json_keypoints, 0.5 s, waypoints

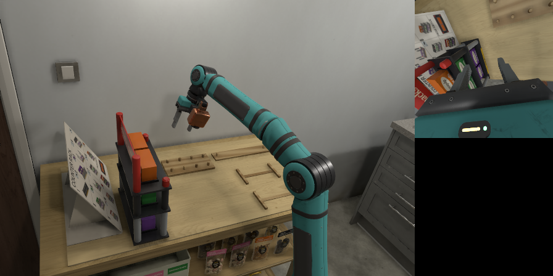R 720 339 302, -4 34 -94, 8 -94 -34, 61. Camera -411 613 985, 80 -28 -53, -26 -96 10
{"arm": {"points": [725.4, 298.4, 415.0, 716.9, 376.7, 315.9, 723.3, 301.1, 288.4]}}

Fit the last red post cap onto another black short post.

{"arm": {"points": [725.3, 296.6, 415.0, 717.3, 375.2, 316.1, 723.4, 299.7, 288.5]}}
